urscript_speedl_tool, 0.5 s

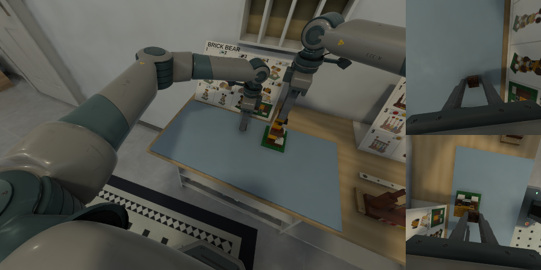R 290 396 452, 0 100 0, -42 0 -91, 30. L 188 545 543, 1 100 -1, 32 1 95, 48. Camera 577, 0 75 66, 100 0 0

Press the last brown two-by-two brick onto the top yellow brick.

speedl(in_tool([0.000, 0.001, 0.018, 0.00, 0.00, 0.00]), a=5) # right
rq_move(255) # right
speedl(in_tool([0.000, 0.000, 0.005, 0.00, 0.00, 0.00]), a=5) # left
rq_move(255) # left
